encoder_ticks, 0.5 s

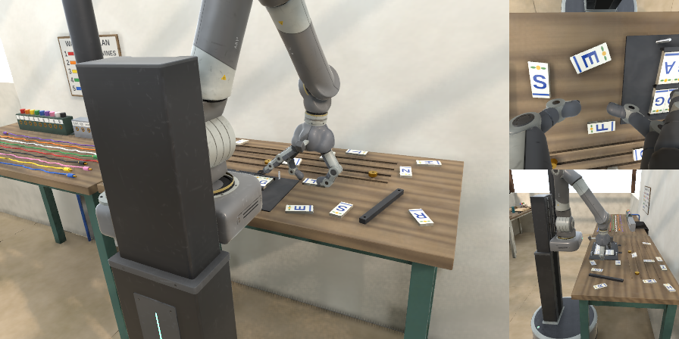R joints 95 15 69 140 -25 44 -112, 352 -141 920, 1 11 -99, 10 99 11, 40, tips 0 -33 158, 30 125 157, 0 31 161, -30 125 157. Torso joints 731. Base. Camera -602 -505 1382, 80 46 -38, 47 -88 -6
3133,2216,2831,3636,1769,2549,770,40,0,-33,158,30,125,157,0,31,161,-30,125,157,731,0,0,2048

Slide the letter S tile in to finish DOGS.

3101,2287,2663,3584,1626,2530,792,41,0,-33,158,30,124,157,0,31,160,-30,124,157,731,0,0,2048
